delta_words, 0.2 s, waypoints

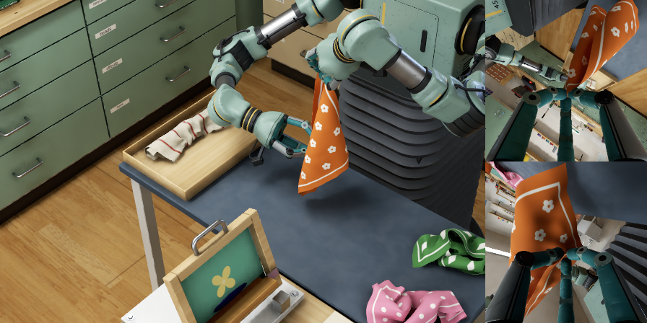R 110 1208 1400, 87 21 -45, 46 0 89, 6, tips 0 -13 144, 9 5 144, -9 5 144. L 124 955 1362, -25 75 62, 12 66 -74, 0, tips 0 10 144, 5 -3 143, -5 -4 142. Base. Camera 1324, -3 66 75, 100 5 0

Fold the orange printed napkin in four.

R right 0 close 2t500502500i497498499m503498499 Lt500489494i487508491m512507492 B500500500
